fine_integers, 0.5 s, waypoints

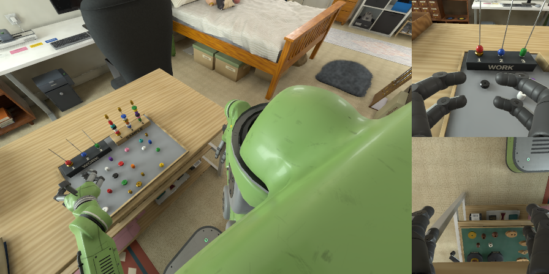R 286 -449 -5, 0 0 -100, 1 100 0, 126, tips 18 -74 147, 18 74 147, -18 74 147, -18 -74 147. L 580 90 83, 91 -1 -41, -1 -100 0, 36, tips 18 26 130, 18 -26 131, -18 -26 131, -18 26 131. Base. Camera 81 -55 672, 40 -44 -81, -74 -68 0
28598,-44930,-473,-141,-31390,-34,12610,1842,-7384,14667,1842,7366,14673,-1842,7366,14673,-1842,-7365,14673,58034,8980,8267,26297,-199,17066,3574,1842,2602,13048,1842,-2571,13087,-1842,-2610,13086,-1842,2625,13075,0,0,0

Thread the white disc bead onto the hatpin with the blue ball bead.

28565,-44949,-531,-13,-31413,4,12610,1842,-7382,14668,1842,7363,14674,-1842,7363,14674,-1842,-7363,14674,48119,8854,6267,26305,-194,17077,3604,1842,2569,13086,1842,-2567,13079,-1842,-2676,13053,-1842,2693,13060,-17,16,2
